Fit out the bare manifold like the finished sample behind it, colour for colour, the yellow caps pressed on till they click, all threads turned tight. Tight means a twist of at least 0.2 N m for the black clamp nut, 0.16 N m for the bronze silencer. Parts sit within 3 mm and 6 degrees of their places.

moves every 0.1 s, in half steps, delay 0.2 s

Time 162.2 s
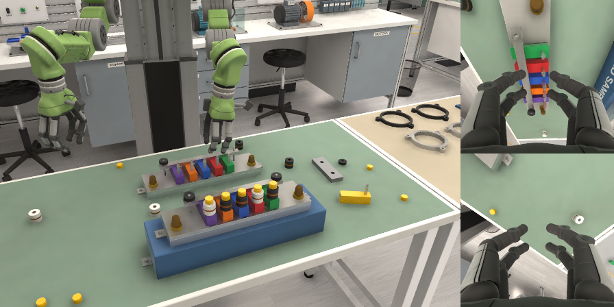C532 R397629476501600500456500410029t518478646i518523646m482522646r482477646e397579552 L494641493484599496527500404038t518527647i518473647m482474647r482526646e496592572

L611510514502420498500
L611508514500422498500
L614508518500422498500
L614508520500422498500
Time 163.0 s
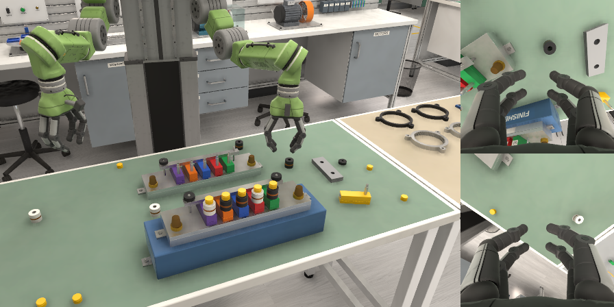C532 R397629476501600500456500410029t518478646i518523646m482522646r482477646e397579552 L543645499497599485600501491038t518527647i518473647m482474647r482526646e506591574

L612508526500422498500
L612506526500422498500
L608508526502422498500
L604510526502424498500
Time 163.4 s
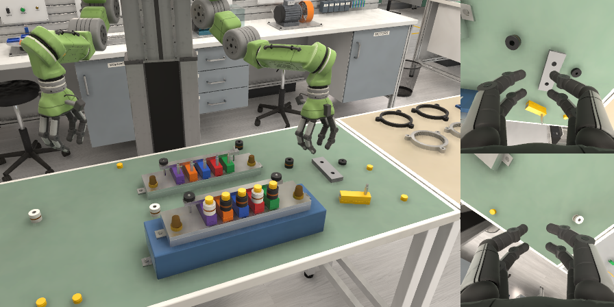C532 R397629476501600500456500410029t518478646i518523646m482522646r482477646e397579552 L568648504506599486587502549038t518527647i518473647m482474647r482526646e515589569

L584518522500438498500
L559526516500456498500
L529526510500478498500
L506520502
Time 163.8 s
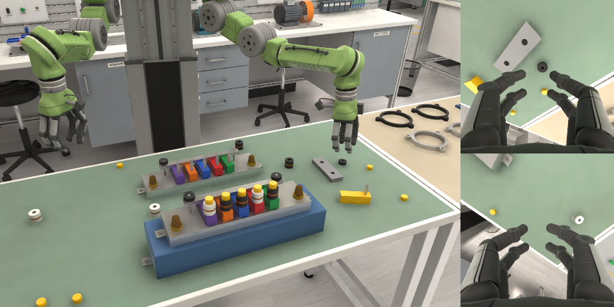C532 R397629476501600500456500410029t518478646i518523646m482522646r482477646e397579552 L592650510512599493546501589038t518527647i518473647m482474647r482526646e527586564

L496512500
hold
hold
L498500500
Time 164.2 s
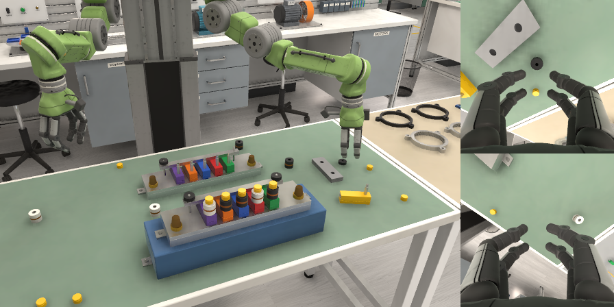C532 R397629476501600500456500410029t518478646i518523646m482522646r482477646e397579552 L598656511513599494533501594038t518527647i518473647m482474647r482526646e530586563

hold
hold
hold
hold
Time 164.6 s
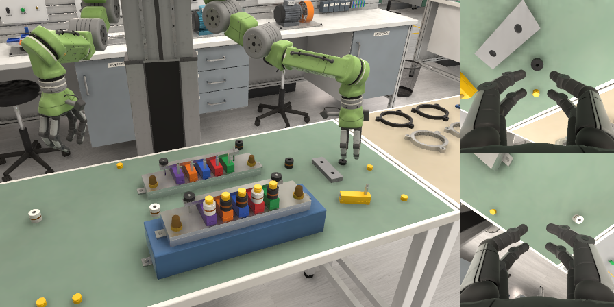C532 R397629476501600500456500410029t518478646i518523646m482522646r482477646e397579552 L598657511513599494533501594038t518527647i518473647m482474647r482526646e529586563

hold
L496496500
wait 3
L498508502502500500500
L498520502502500498500
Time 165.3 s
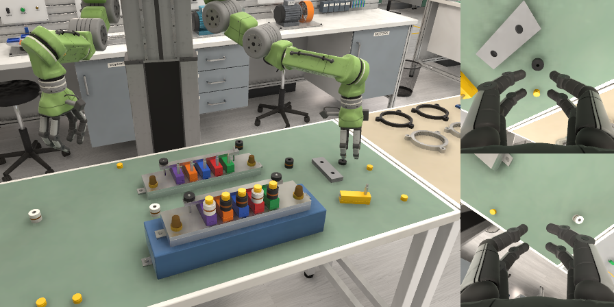C532 R397629476501600500456500410029t518478646i518523646m482522646r482477646e397579552 L597656511513599494533501594038t518527647i518473647m482474647r482526646e529586563

L496532500
L496538500
L496530502
L498516502
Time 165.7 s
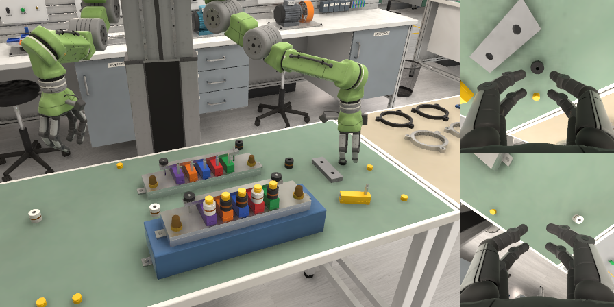C532 R397629476501600500456500410029t518478646i518523646m482522646r482477646e397579552 L597661511514599495533500594038t518527647i518473647m482474647r482526646e529587563

L498508502
hold
L498500502
hold
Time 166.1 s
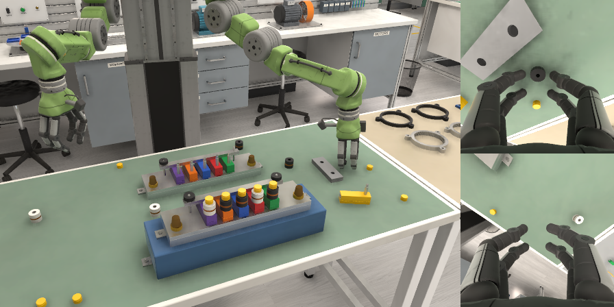C532 R397629476501600500456500410029t518478646i518523646m482522646r482477646e397579552 L597666511514599495533500594038t518527647i518473647m482474647r482526646e530589562

hold
Lt500495500i500505500m500506500r500495500
hold
L498500502t500495500i500505500
Lt500495500i500505500m500506500r500495500
Lt500495500i500505500m500506500r500495500
